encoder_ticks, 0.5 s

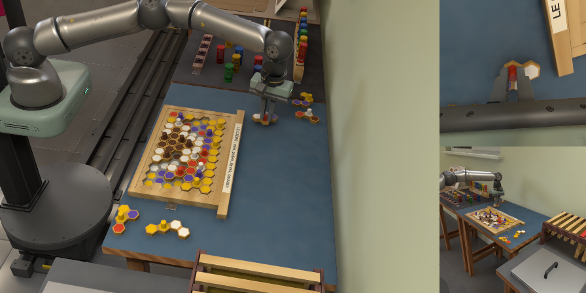R joints -21 71 -66 47 60 86 83, 741 -4 35, 0 0 -100, -97 25 0, 11. Torso joints 348. Base. Camera 700 -995 779, -7 74 -67, 99 14 6
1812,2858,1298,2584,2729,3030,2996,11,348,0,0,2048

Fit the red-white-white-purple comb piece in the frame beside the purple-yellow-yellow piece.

1764,2763,1317,2741,2659,2997,2641,0,348,0,0,2048
